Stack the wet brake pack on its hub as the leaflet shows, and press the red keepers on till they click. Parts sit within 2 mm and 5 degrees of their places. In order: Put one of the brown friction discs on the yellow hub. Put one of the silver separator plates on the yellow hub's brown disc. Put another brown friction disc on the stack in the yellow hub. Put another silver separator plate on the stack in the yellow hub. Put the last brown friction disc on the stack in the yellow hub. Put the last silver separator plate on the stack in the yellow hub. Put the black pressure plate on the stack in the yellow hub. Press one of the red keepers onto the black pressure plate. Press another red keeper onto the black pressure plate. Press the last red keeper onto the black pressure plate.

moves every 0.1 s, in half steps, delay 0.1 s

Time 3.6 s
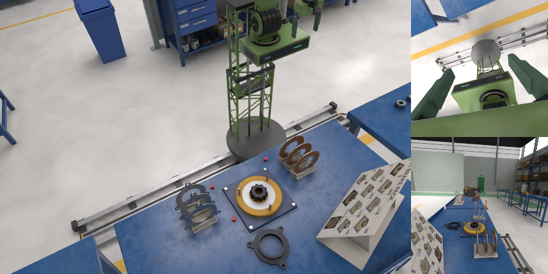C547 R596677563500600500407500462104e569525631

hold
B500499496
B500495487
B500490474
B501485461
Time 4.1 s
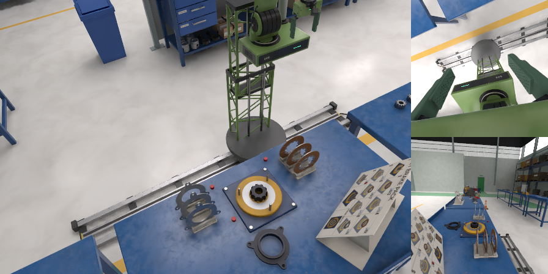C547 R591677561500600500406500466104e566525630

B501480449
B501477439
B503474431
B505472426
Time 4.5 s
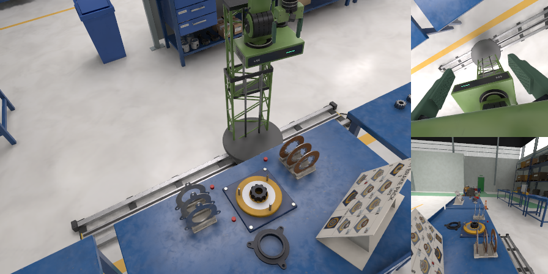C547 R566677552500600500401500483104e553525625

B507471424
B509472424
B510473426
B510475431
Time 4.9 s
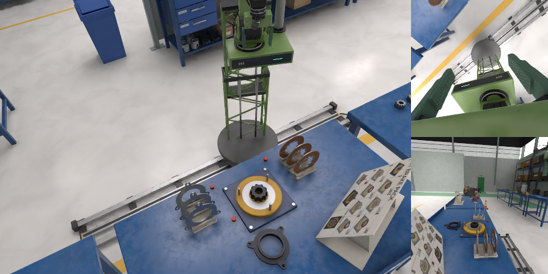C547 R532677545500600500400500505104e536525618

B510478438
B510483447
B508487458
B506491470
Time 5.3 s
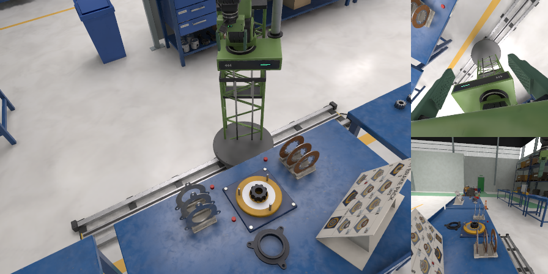C547 R508678543500600500402500522104e524525615

B504495483
hold
hold
hold
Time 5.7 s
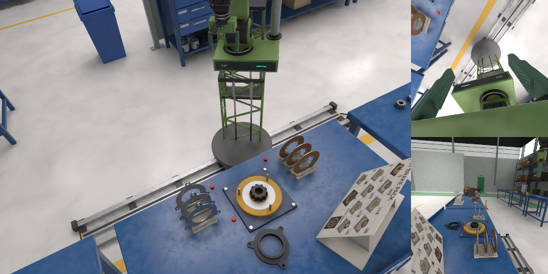C547 R504677543500600500403500524104e522525614

hold
hold
hold
hold
R508512491504498499460
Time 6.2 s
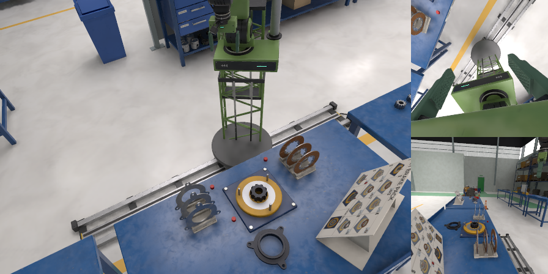C547 R504677543500600500403500524104e522525614

R517524485509496498460
R526540471513496494460
R536550464516496493460
R541558457518496491460
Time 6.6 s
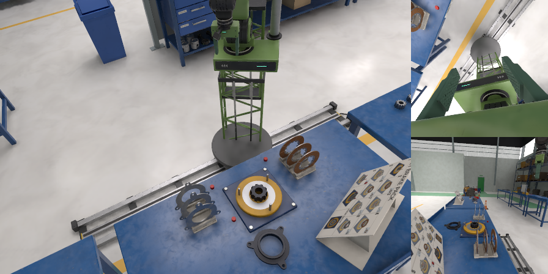C547 R508684539503600507402501522067e519527596

R544560454518496491463
R544560452516498493500
R545560450516500493500
R545558448514502493500
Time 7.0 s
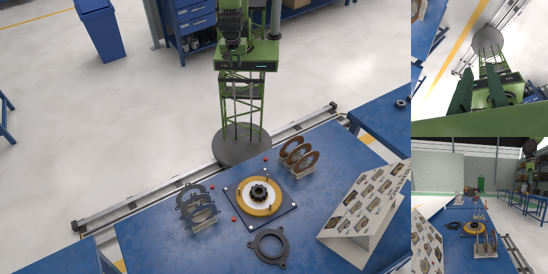C547 R517696529507598520402503520023e519534567

R545558446514504493500
R547556446511506494500
R546556444511508494500
R546556442510510492500
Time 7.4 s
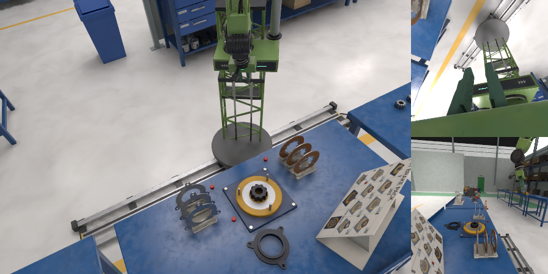C547 R527709517512595530403505524023e522545543

R544554442508514491500
R544554442508518491500
R544554442510520492500
R543556439510522492500
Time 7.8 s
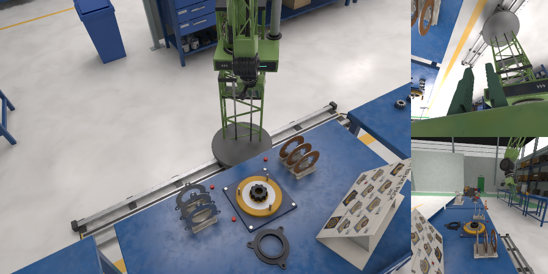C547 R537721504521591535407509535023e524557523

R543558439510524490500
R542560443510528490500
R542564443513530488500
R541566447513532488500
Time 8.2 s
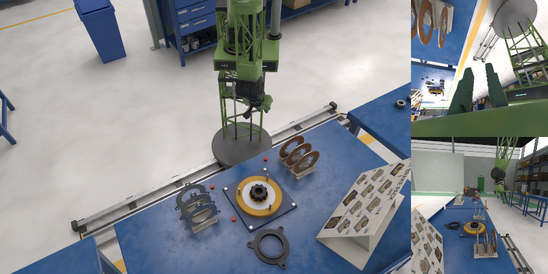C547 R546733492534586537415510552023e525572505

R536570450513534488500
R535572458515534489500
R536576462516534489500
R539578469516534489500
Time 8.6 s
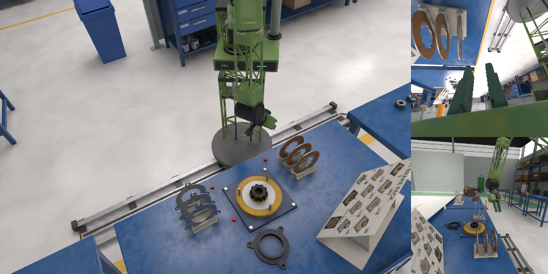C547 R554749482549579537431510572023e523590489

R537578477516532489500
R536572485516528491500
R536562493516524491500
R530546502511518494500
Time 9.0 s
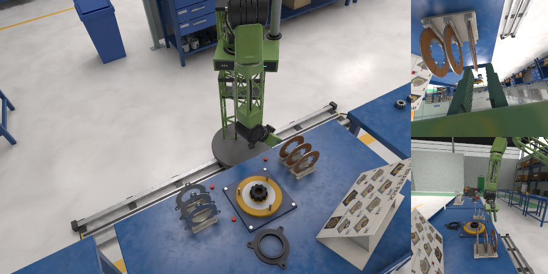C547 R563765477562570534449503586023e524609476

R521528506509512496500
R511512504
hold
hold
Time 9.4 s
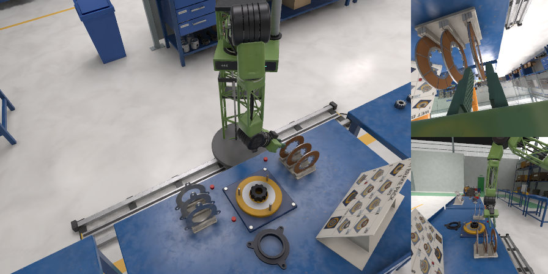C547 R567770478567567534455500589023e524614473

hold
R512512502
R523524507498500502500
R527530509
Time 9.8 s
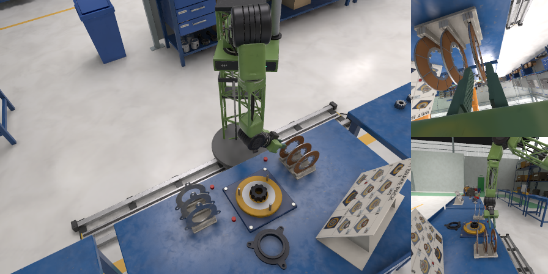C547 R569773479566567533455500589023e527616472

R522524511
R513514507
R505506503
hold
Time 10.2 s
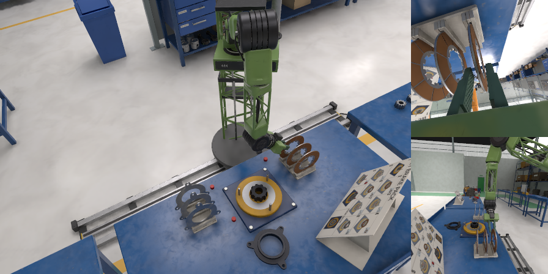C547 R572776480566567533455500589023e530619471

R500500500500500500477
hold
hold
hold
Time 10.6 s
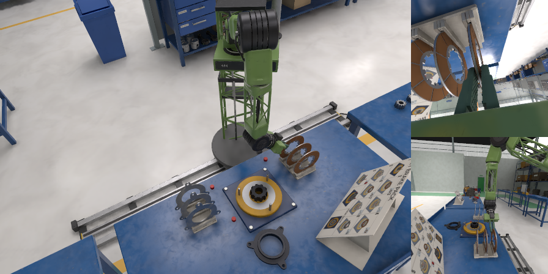C547 R572776480566567533455500589005e530619471

hold
hold
hold
hold
R500480500
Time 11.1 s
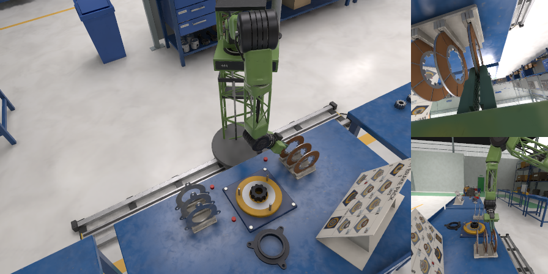C547 R572776480566567533455500589004e530619471

R498460500
R488442500498502500500
R473434495495502497500
R448430486487504495500
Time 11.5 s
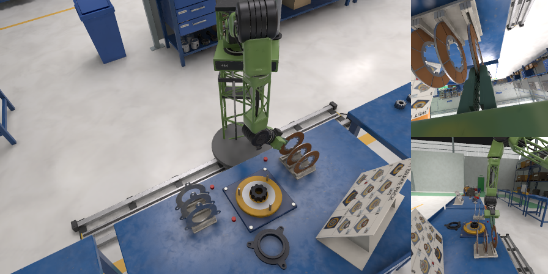C547 R570766480566568531456502590004e527608476

R427436477478508496500
R420450470470510496500
R427466465466510495500
R438480463464510495500
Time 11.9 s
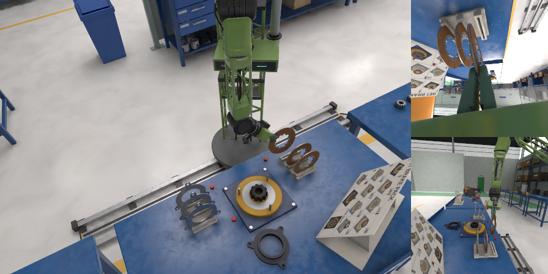C547 R554755473570571512462522590004e512596485

R443490460464510495500
R449496459464510495500
R453502460464510495500
R459508461464510495500
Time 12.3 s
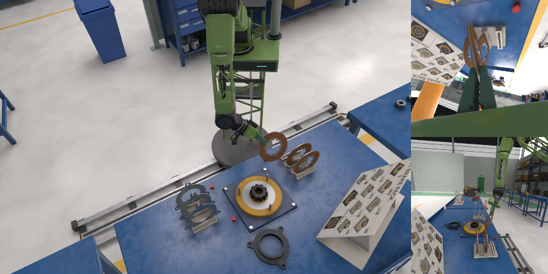C547 R543754465572569487470547583004e500596487

R463512460464510495500
R468516457464510495500
R470518457464510495500
R472522458464510495500
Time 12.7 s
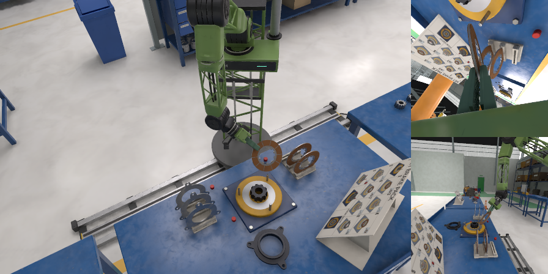C547 R535757456572560465477568570004e491603483

R476526458464512495500
R478528459464512495500
R480530459464510495500
R482534458462510495500
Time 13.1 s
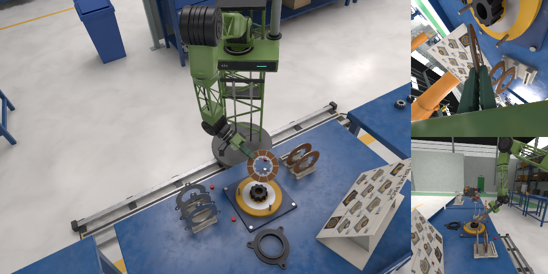C547 R530763447569547445484584551004e484618476

R484536458463510493500
R488540459465510493500
R490542459464510495500
R493544464464510495500
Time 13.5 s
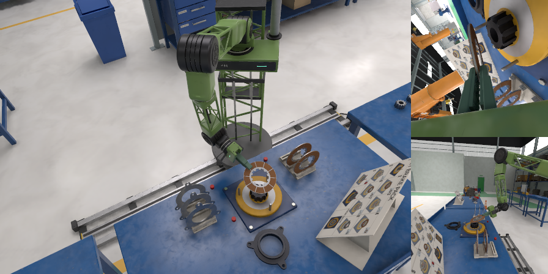C547 R526771438566528430490595528004e481639468

R494544468467510493500
R498536479475508495500
R500528490482504496500
R503514496490502498500
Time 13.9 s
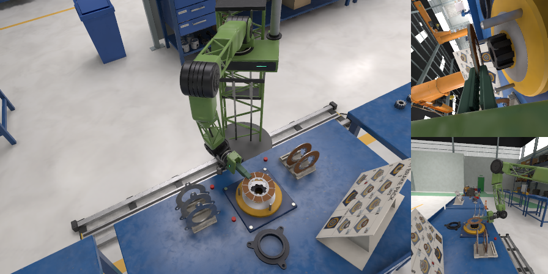C547 R525779433562512423493599510004e480657462

hold
hold
hold
R502510500498500498500
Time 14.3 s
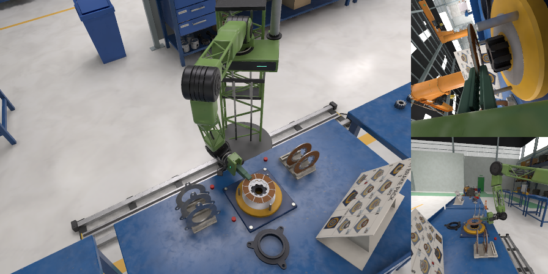C547 R525779433562511422493599509004e481659462

R502520502496500497500
R502526500
R500524500
R502526500
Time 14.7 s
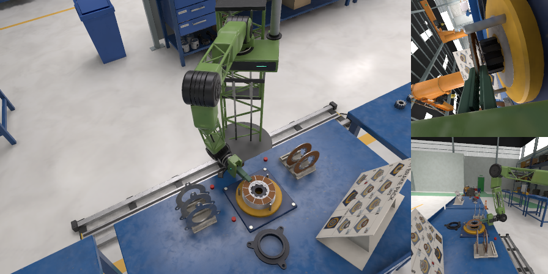C547 R526784433562510422494600508004e481665460

R500526500
R500526500
R500522500498500500500
R500514500
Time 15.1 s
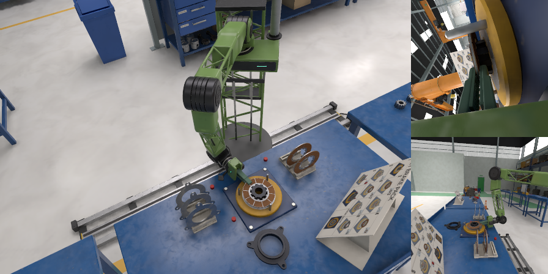C547 R526790433562510422494600508004e480671459

hold
hold
hold
R500500500500500500514
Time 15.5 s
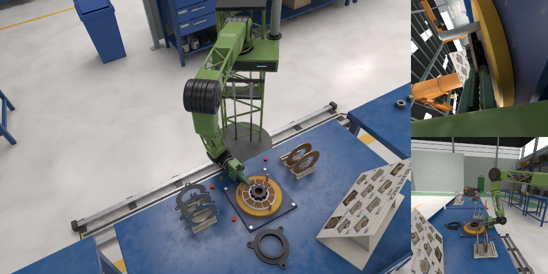C547 R526791433562510422494600507004e481672459

R500498500500500500504
R500498502
R491498513
R481498523
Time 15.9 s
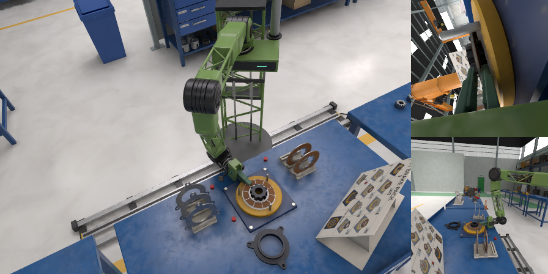C547 R525791434562510422494600508010e480671459

R476496528
R478496526
R489498516
hold
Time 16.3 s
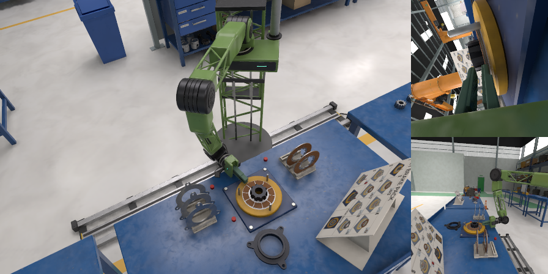C547 R521790439562510422494600507010e474672461

hold
hold
R495482505506498499500
R488460508514496501500
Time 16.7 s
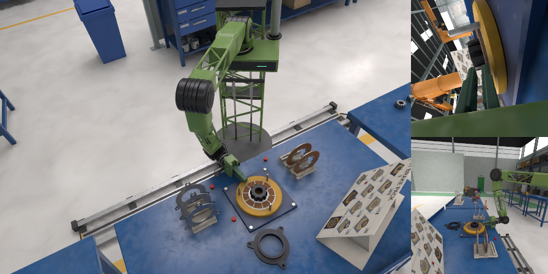C547 R521789439562511423494599509010e473670462

R476434509520492502500
R467420504526490501500
R456414497528488502500
R450414494528488502513
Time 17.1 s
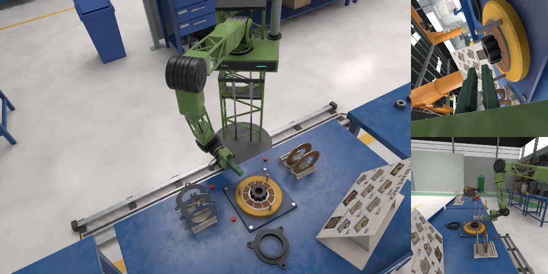C547 R514773440567524430492596526010e467643471

R441420488530488502500
R436422483532488502500
R429426478534488503500
R423434475534488503500
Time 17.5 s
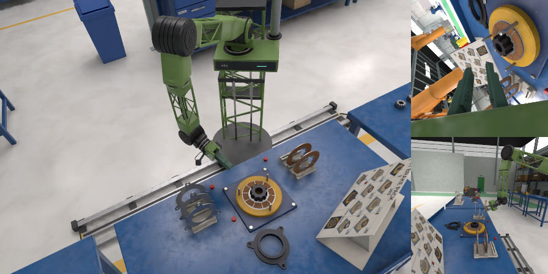C547 R501756437572540443488588546023e461616485

R418446471534486503500
R414456469536486501500
R411468464536488501500
R413480464536488501500
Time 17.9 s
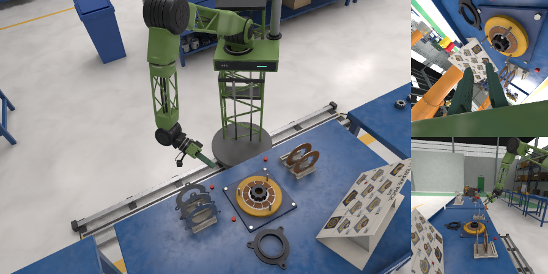C547 R482746430576553463482573566023e455607494

R413494466536486501500
R415506467536486501500
R417520465536486503500
R419532468536488503500
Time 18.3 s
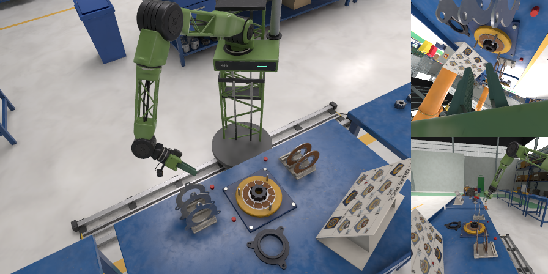C547 R464747423578561486473552581023e449616492

R422544470536488501500
R428554471536488501500
R438564475536486501500
R447570479536486501500
